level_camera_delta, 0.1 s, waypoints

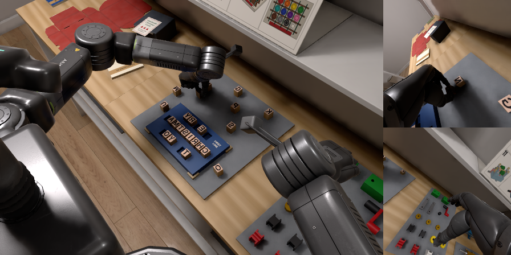R 166 580 300, 0 100 0, 78 0 63, 96, tips 15 -12 123, 21 106 124, 4 106 125, -13 107 122, -28 104 102. L -60 794 760, 0 100 0, 58 0 -82, 9, tips 15 -29 125, 16 -62 126, 6 -43 73, -10 -40 66, -22 -40 59. Base. Camera 1612, -9 79 61, 99 11 0

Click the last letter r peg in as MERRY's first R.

R500500500 L500490500500502500491t501488497i501510497m500500497r500500497l501500497 B500500500
